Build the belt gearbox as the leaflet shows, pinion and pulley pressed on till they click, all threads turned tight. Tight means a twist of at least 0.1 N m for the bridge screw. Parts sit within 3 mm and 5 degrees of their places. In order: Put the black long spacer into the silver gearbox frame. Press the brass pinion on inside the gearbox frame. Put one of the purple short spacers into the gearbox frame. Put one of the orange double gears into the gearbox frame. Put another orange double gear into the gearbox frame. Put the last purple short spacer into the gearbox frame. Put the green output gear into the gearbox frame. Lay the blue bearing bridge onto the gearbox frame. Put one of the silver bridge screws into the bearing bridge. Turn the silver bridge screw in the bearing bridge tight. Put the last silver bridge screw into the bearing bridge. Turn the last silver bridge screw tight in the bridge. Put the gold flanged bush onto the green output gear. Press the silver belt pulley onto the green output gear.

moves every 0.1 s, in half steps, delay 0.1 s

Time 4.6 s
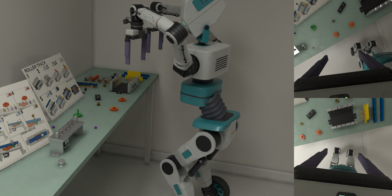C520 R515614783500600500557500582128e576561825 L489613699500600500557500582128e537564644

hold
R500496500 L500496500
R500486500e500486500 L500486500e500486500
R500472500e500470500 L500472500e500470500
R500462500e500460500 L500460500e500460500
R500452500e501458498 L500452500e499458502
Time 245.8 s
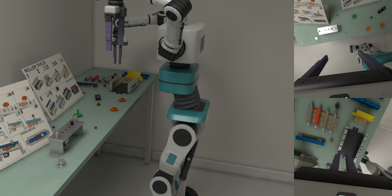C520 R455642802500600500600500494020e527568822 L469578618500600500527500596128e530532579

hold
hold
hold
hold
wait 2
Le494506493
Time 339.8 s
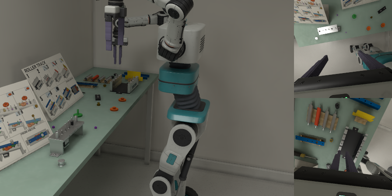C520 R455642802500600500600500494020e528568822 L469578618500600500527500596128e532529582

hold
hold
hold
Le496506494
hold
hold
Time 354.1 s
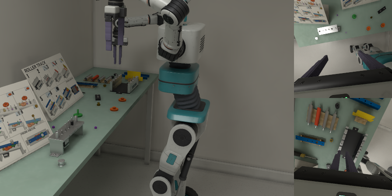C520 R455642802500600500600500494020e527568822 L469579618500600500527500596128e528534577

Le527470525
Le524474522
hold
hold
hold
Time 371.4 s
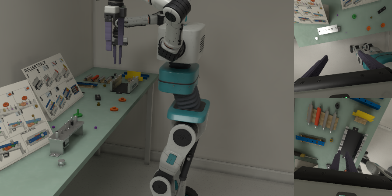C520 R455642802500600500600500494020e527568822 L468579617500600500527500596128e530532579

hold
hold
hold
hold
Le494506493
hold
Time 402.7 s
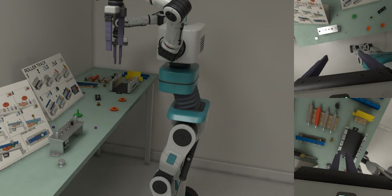C520 R455642802500600500600500494020e527568822 L469579618500600500527500596128e530532579

hold
hold
hold
Le492508493
hold
hold
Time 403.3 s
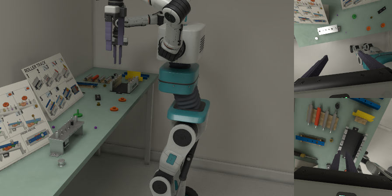C520 R455642802500600500600500494020e528568822 L469578618500600500527500596128e529533578

hold
hold
hold
Le493506495
hold
hold
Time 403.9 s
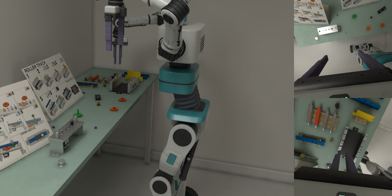C520 R455642802500600500600500494020e527568822 L468578618500600500527500596128e528534577

hold
hold
Le506492507
Le517478517
Le525472525
Le520478521
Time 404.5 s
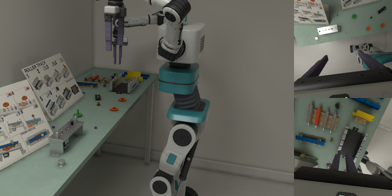C520 R455642802500600500600500494020e527568822 L468579617500600500527500596128e530532579

hold
hold
hold
hold
Le496506494
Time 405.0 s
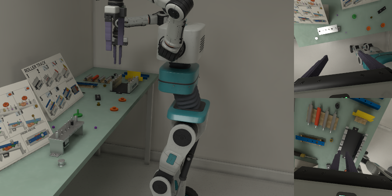C520 R455642802500600500600500494020e527568822 L468579617500600500527500596128e532529582

hold
hold
hold
hold
Le493506495
hold
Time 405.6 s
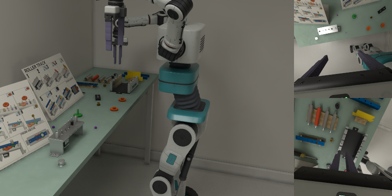C520 R455642802500600500600500494020e527568822 L469579618500600500527500596128e531530581

Le492508493
hold
hold
hold
hold
Le494508493
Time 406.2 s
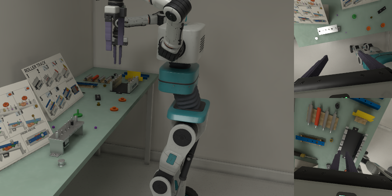C520 R455642802500600500600500494020e527568822 L469579618500600500527500596128e530532579

hold
hold
hold
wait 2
Le495506496
hold
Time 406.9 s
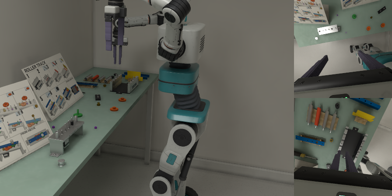C520 R455642802500600500600500494020e527568822 L469579618500600500527500596128e529533579

hold
hold
hold
Le495506496
hold
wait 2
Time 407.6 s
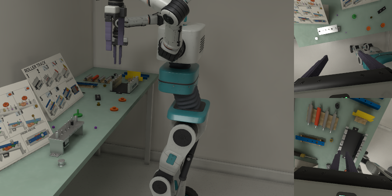C520 R455642802500600500600500494020e528568822 L468579618500600500527500596128e528534578

hold
hold
Le514482514
Le527468525
Le522474521
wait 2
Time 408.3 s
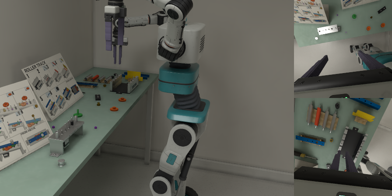C520 R455642802500600500600500494020e527568822 L469579618500600500527500596128e532529581

hold
hold
hold
Le492508493
hold
hold
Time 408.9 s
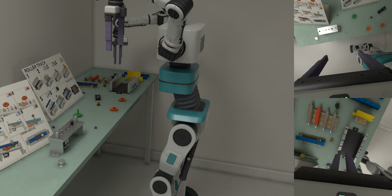C520 R455642802500600500600500494020e527568822 L469578618500600500527500596128e531530581

hold
hold
hold
Le494508493
hold
hold
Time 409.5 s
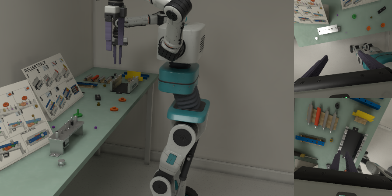C520 R455643802500600500600500494020e527568822 L469579618500600500527500596128e531531580

hold
hold
Le495506496
hold
hold
Le495504496
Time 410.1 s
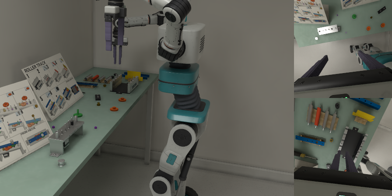C520 R455642802500600500600500494020e528568822 L468579617500600500527500596128e530532579

hold
hold
hold
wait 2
Le493508495
hold
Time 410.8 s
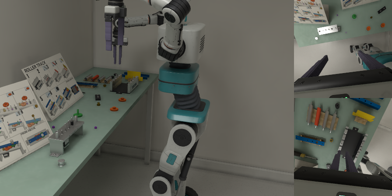C520 R455642802500600500600500494020e527568822 L469579618500600500527500596128e529533579

hold
hold
hold
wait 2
Le494506493
hold
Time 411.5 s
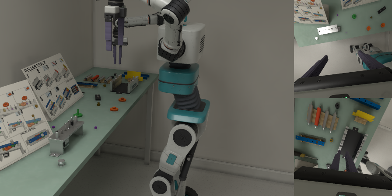C520 R455642802500600500600500494020e527568822 L469579618500600500527500596128e528534578

hold
hold
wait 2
Le511488511
Le524474522
Le525472525
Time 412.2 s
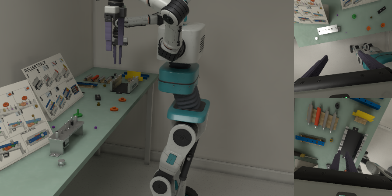C520 R455643802500600500600500494020e527568822 L468579617500600500527500596128e528533578

hold
hold
Le505496504
hold
hold
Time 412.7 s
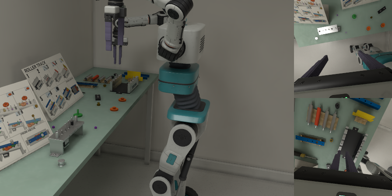C520 R455642802500600500600500494020e527568822 L468579617500600500527500596128e532529582

hold
Le494506493
hold
hold
hold
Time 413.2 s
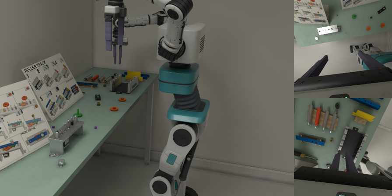C520 R455642802500600500600500494020e528568822 L468579617500600500527500596128e531530581

hold
Le494508493
hold
Le494508493
hold
hold
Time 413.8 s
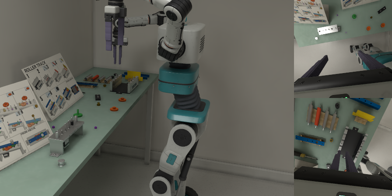C520 R455642802500600500600500494020e527568822 L469579618500600500527500596128e530531580

hold
hold
Le494506493
hold
hold
hold
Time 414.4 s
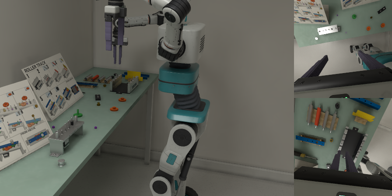C520 R455642802500600500600500494020e527568822 L468578617500600500527500596128e529532579

hold
hold
Le493508495
hold
hold
hold
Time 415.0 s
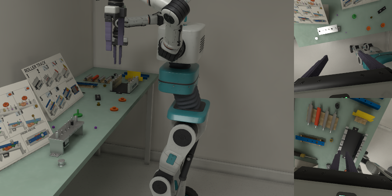C520 R455642802500600500600500494020e528568822 L468579617500600500527500596128e528534578

hold
hold
Le495504496
hold
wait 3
Le513486511
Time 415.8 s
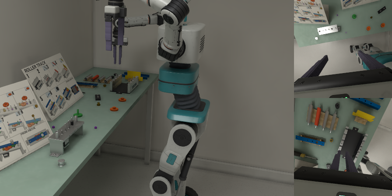C520 R455642802500600500600500494020e527568822 L469579618500600500527500596128e528534577

Le525472525
Le523474524
hold
hold
hold
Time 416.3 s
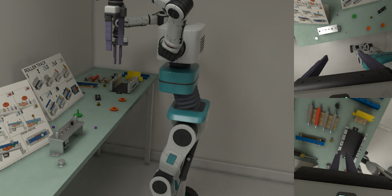C520 R455642802500600500600500494020e528568822 L469578618500600500527500596128e532529582

hold
hold
Le494506493
hold
hold
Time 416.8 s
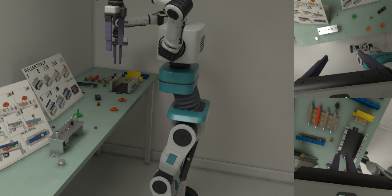C520 R455642802500600500600500494020e528568822 L468579618500600500527500596128e531530581

hold
hold
hold
Le492508493
hold
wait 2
